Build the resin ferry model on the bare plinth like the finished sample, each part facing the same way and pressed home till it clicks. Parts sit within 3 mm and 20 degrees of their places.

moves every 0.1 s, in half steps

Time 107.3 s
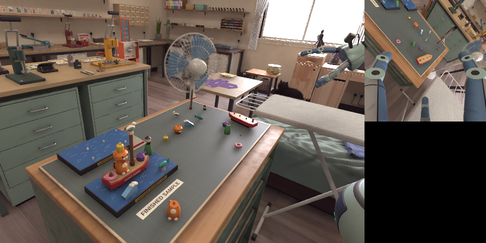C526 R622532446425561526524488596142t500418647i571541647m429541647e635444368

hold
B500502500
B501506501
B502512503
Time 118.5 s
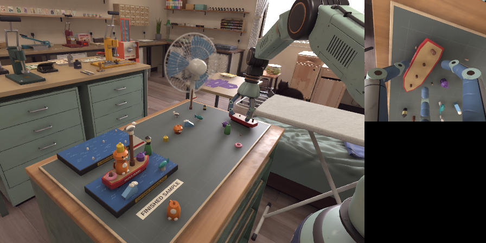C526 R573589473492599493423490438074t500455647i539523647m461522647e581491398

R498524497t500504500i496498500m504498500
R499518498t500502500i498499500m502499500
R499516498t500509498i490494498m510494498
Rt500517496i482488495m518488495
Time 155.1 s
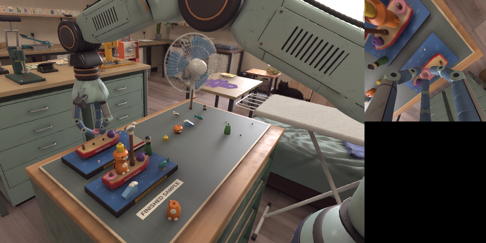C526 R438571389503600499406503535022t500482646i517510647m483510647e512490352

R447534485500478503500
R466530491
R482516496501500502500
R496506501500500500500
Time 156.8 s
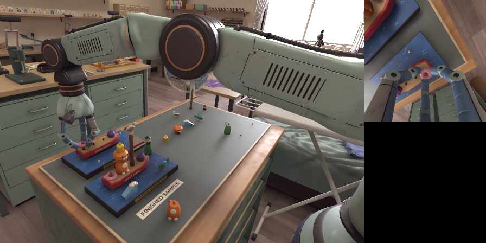C526 R430581387502600499403502525022t500482646i517510647m482510646e506507351

R500510500
R500510500
R500510500
R500510500
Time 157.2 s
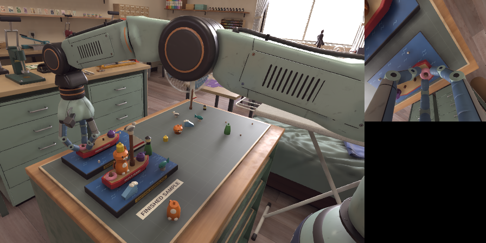C526 R430583387502600499403502525022t500482646i516511647m482510646e506507351

R500508500t500506498i492495496m510496496
R500506500
R500500500
hold
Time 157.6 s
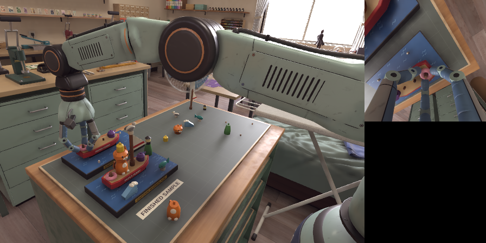C526 R430584387502600500403502526022t500482647i517510646m483510646e506508351

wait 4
Ri492496497m508496497
Rt500503499i496498499m504498499
Rt500499500i501500500m499500500
Rt500497500i502501500m498501500
Rt500495500i504502500m496502500
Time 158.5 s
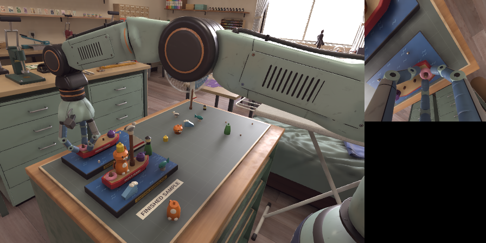C526 R430584387502600499403502525026t500480647i519511647m481511647e506508351

Rt500492500i506504500m494504500
Rt500494500i504503500m493504500
Ri502501500m493504500
hold
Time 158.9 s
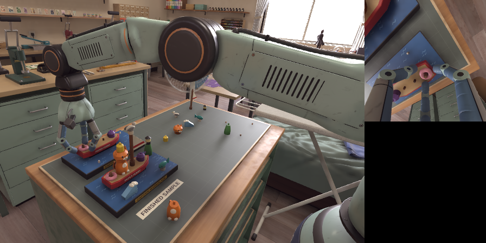C526 R430584387502600499403502525039t500473647i523514647m475515646e506508351

hold
Rm498501501
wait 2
R509472508t500498500i502501500m497502501
R521446519
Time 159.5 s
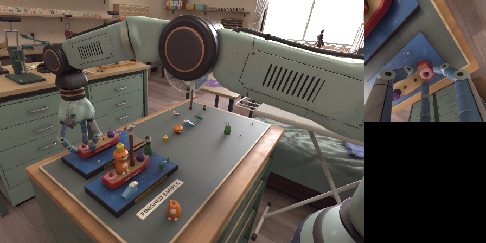C526 R430581388502600500403502525041t500472647i523514647m473516647e507506352

R545440537501496504500t500498500m501499500
R564450552506490511500
R570464558514478522500
R568480552523466531500
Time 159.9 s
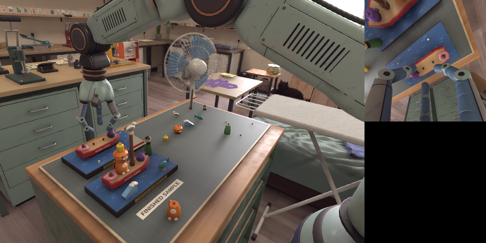C526 R442571399492600505402492517043t500471647i525514647m473515647e518482354

R575490554533454531500m501499500
R586494563542444526500
R592500571545436514500
R595506574543432498500
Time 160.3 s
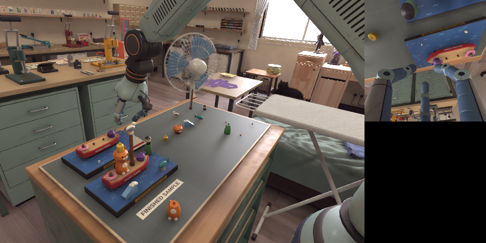C526 R459569413468592524407475472042t500470647i525514647m474515647e535462354

R594512580540430483500
R591514579535432474500
R590518578529434469500
R589520576525434467500
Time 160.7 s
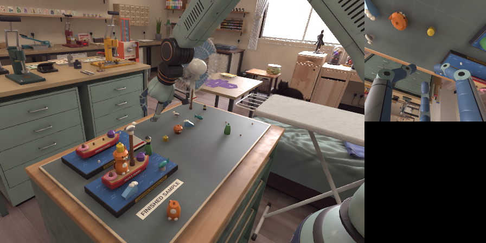C526 R479572430468589532432502427042t500470647i525514647m474515647e543461361

R586522576511432464500
R583524575497432462500
R577530575479434465500
R572532571466438471500
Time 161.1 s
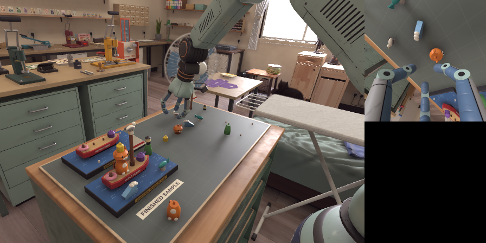C526 R497577447480596518479513403042t500470647i525514647m474514647e548470374

R564532562464452482500
R558534552470466490500
R542536536484482495500
R528534524
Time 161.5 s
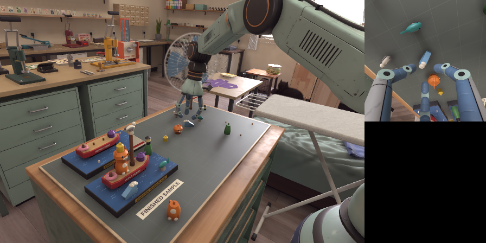C526 R510585457488599493506493400042t500470647i525514647m474514647e551490389

R513522510
hold
R500502500
hold
Rt500504500i496498500m504498500
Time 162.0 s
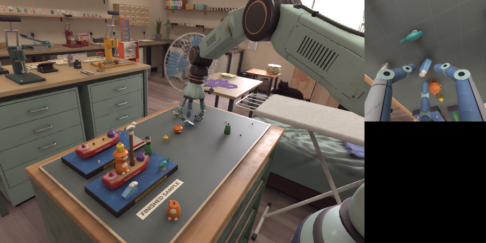C526 R512588459488599493506493400042t500470647i525514647m474514647e551492391

R498508497t500505500i495497500m505497500
R496520491498498501500t500505500i495497500m505497500
R496526491t500505500i495497500m506497500
R498526497t500505500i495497500m506497500
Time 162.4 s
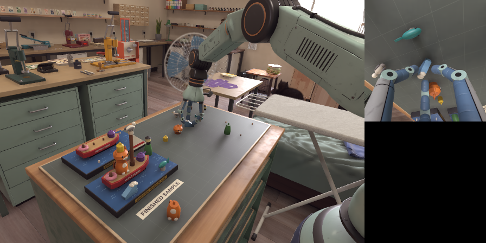C526 R511591458488599492507493400030t500476647i520511647m480511647e551494391

R499522498t500505500i495497500m506497500
R499516498t500505500i495497500m506497500
R500508500t500505500i495497500m506497500
Rt500500499i494497499m501499499
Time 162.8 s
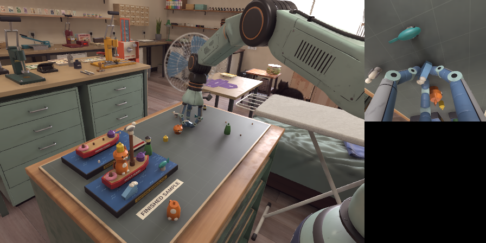C526 R511595458488599492507493400019t500482647i515509648m486509648e550496392

Rt500508496i489493494m511493494
Rt500518490i479487485m522486484
Rt500527484i472482476m530481475
Rt500527484i478483480m523483480
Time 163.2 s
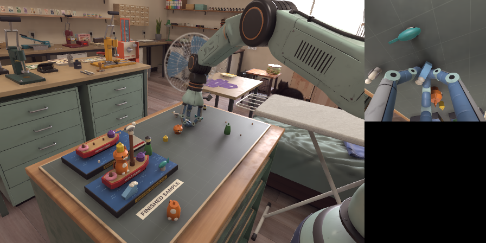C526 R511595458488599492507493401007t500482646i506507643m495507643e550496392

Rt500526485i478484480m522484480
hold
hold
R491472492502502499500
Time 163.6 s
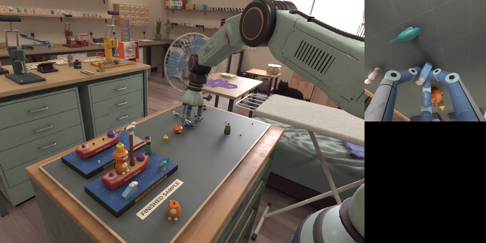C526 R511595457488599492507493400007t500483646i506507643m495507643e550496392

R479444478500510497500
R458432454498534494500
R438434434497556490500
R425442421499570488500
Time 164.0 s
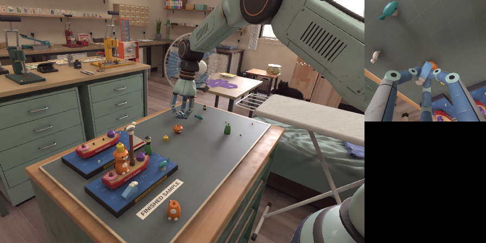C526 R500580446491599495476493403007t500483646i506507643m495507643e547483384

R420456415500576487500
R421468414500576487500
R421476417500574490500
R421482417501576492500
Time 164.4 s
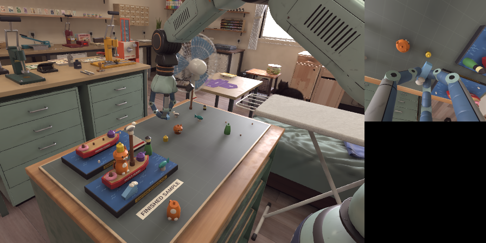C526 R483574428497600499428497431007t500483646i506507643m495507643e538475371

R421488417504576492500
R421494414504576492500
R421500417505574494500
R422506418506576495500
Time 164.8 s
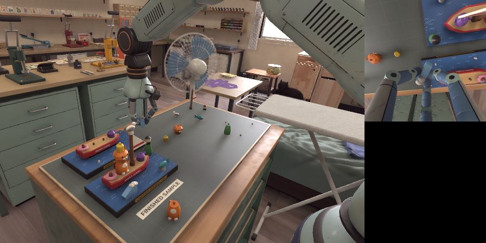C526 R466573409502600503402502481007t500483646i506507643m495507643e528474361

R421512417506576495500
R421522417509576496500
R422530418510576497500
R433540425510568497500
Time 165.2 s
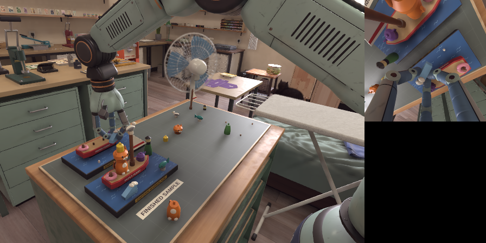C526 R449578391507600506407505536007t500483646i506507643m495507643e517481352

R445546439509558498500
R461546457506538501500
R475538473503518500500
R489522488
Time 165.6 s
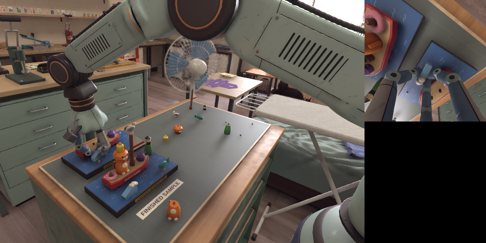C526 R442587382510599508418504557007t500483646i506507643m495507643e510491347

R498508497498502501500
hold
hold
hold
R500500503
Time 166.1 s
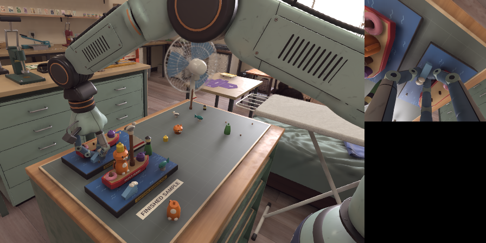C526 R442587382509599507418504557007t500483646i506507643m495507643e509491347

R501502504501500502500
R502506503
R501508502
R500510500
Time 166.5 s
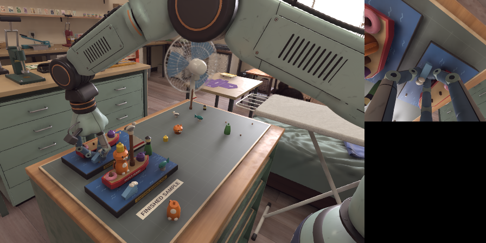C526 R442588383509599507418503557007t500483646i506507643m495507643e509491347

R500512500
R500512500
R500512500
R500510500
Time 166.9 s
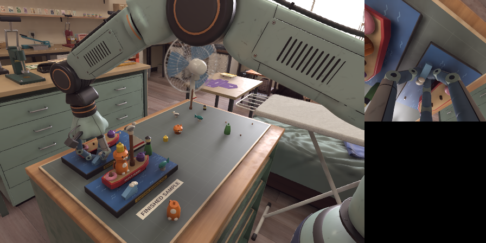C526 R442590383509599507418503557007t500483646i506507643m495507643e509492348

R500514500
R500516500
R500520503m522483481
R501524502
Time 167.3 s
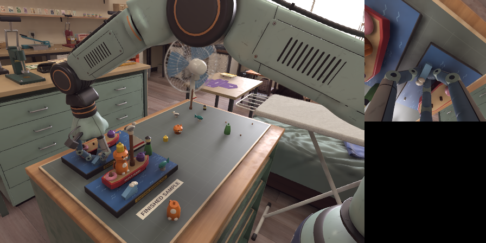C526 R442591383508599507418503557007t500483646i505507643m495507643e509493348

R498502501
hold
hold
hold
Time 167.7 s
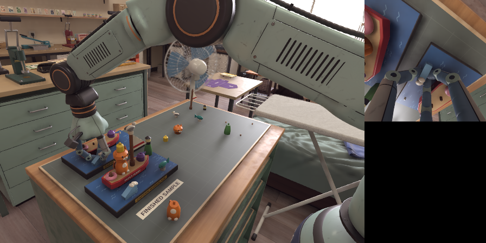C526 R442591383509599507418503557007t500483645i506507643m495507643e509493348

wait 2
Rt500524487i479484482m521484482
R501502502t500512494i489492492m511492492
Rt500499500i500500501m500500501
Rt500498500i502501500m498501500
Rt500496500i503502500m497502500
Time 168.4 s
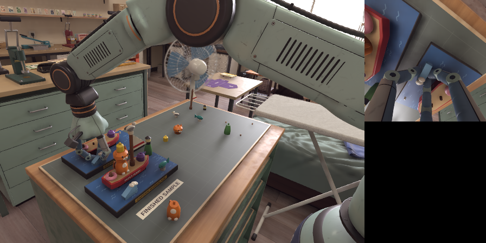C526 R442591383509599507418503557010t500481646i507508644m494508644e509493348

Rt500493500i509504501m489505501
Rt500492501i511504502m484506503
Ri511503502m481506504
Rt500500501i511502503m481506504
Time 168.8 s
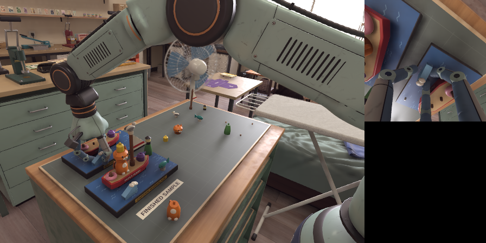C526 R442591383509599508418503557026t500473647i514511644m484510644e509493348

Rt500502500i512502503m484506503
Ri512502504
Ri513502504m493506502
Ri513502504m496505502
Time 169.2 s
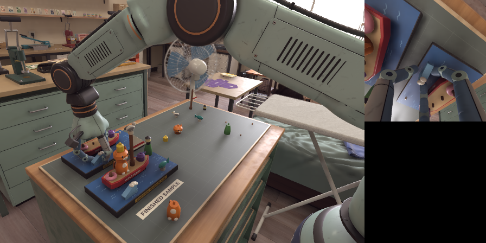C526 R442590383508599508418502558035t500475647i517512645m471512647e509492348

Ri514502504m499504502
R499506498499500498500i514502504m501504501
Ri514502504m502504500
Ri514502504m503503500
Rm504503500
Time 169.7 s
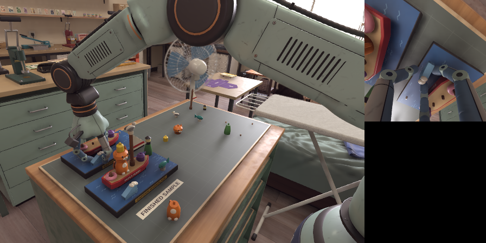C526 R442590384509599507419503558036t500475647i520512645m472513648e509493348

Ri514502504m505503500
Ri515502504m506503499
Rm506503499
Rt500498500i517503504m504503499
R498486497t500492500i524508503m496507499
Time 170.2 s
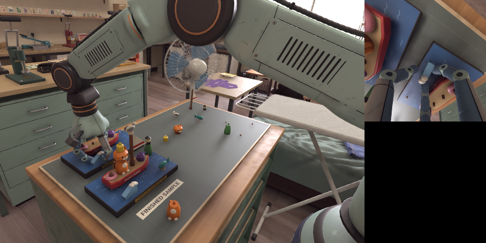C526 R442590384508599507419503558034t500475647i520512646m477513647e509493348

R498450494t500492500i526509503m495508500
R501412494i512506500m494504500
R507390492i493500498m497499500
R515380487i487497498m498497500
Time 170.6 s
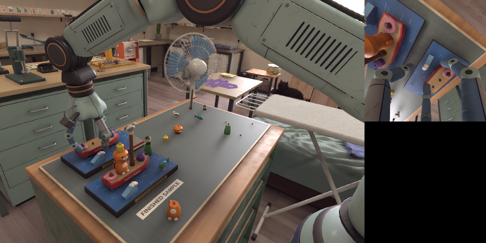C526 R443574382509599507418503558059t500467647i540520648m472519647e513483346

R523382481
R535394474504506512500i494498499
R547412466508514534500
R561434458508522551500
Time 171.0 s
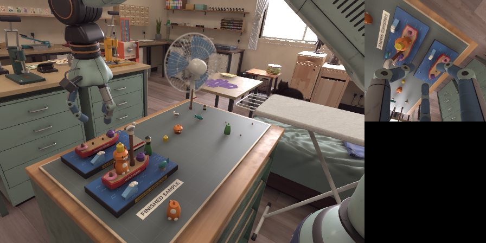C526 R449551377497599510421492561051t500467647i530517647m471517647e527461339

R572456452507530560500
R583484444500540554500
R594508435491550542500
R597530433482554526500
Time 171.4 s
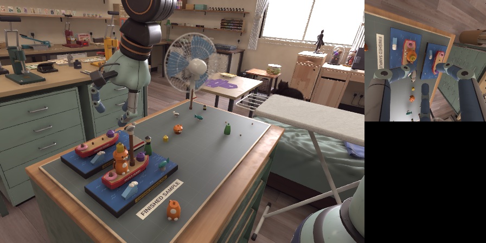C526 R466546365463591517452465581051t500467647i529517646m471517647e555440328

R591550435478552514500
R583566441476550498500
R578574445473548483500
R570582451472546469500
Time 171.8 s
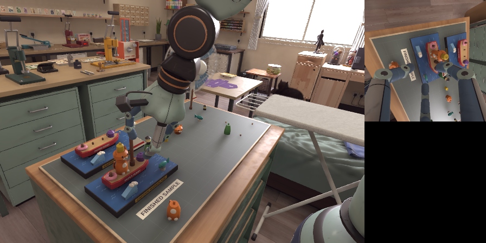C526 R485559352468594514487481597051t500467647i529517646m471517647e561437324

R561588455474540457500
R550588463479530461500
R539582471489514478500
R527568483496504491500
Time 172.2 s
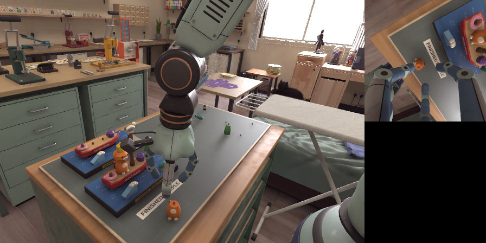C526 R497578344494600505506496600051t500467647i529517646m471517647e547444328

R517556490
R506534495
R502514499
hold
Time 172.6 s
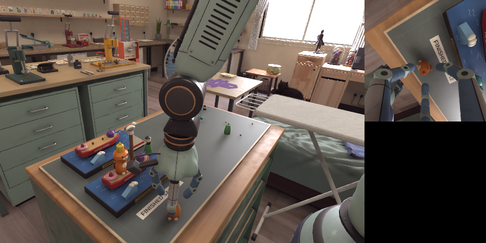C526 R499586342495600504506496600051t500467647i529517646m471517647e541447330

hold
R500502500t500501500i499500500m501499500
R502514499500502503500t500505500i496498500m504498500
R503526498500504503500
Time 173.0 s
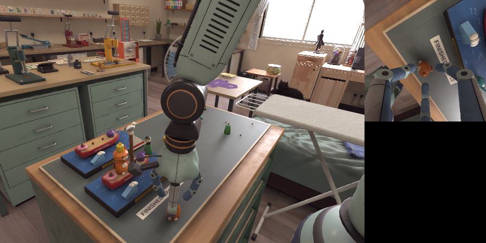C526 R499588342494600504507497600046t500470647i527516646m473516647e540448330

R503530500t500505500i496498500m504498500
R500528500t500505500i496498500m504497500
R500520500t500505500i496498500m504497500
R500514500t500505500i496498500m504498500
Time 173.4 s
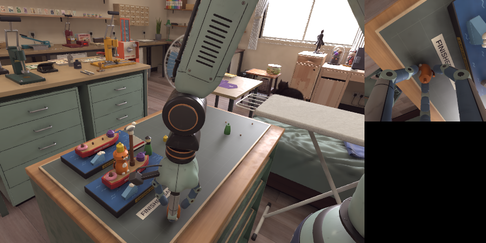C526 R499594342494600504508497600035t500476647i523513646m477513647e536451331

R500508500t500505500i496498500m504498500
Rt500505500i496498500m504498500
Rt500503500i496498500m504497500
Rt500505498i494496497m506496497
Rt500516492i481488489m520488489
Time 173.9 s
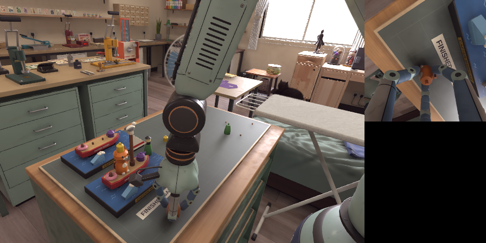C526 R499594342494600504508497600028t500479647i520512647m480512647e535452332

Rt500526485i469482478m531482478
Rt500528483i466481475m534480474
Rt500522488i473485483m528484481
Rt500518490i476488486m525485484
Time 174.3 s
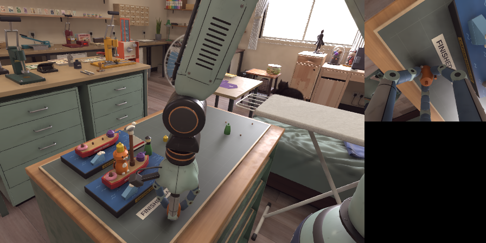C526 R499594342494600504508497600024t500482645i518510645m481511646e535452332

hold
R498494501
R497472502
R492444506
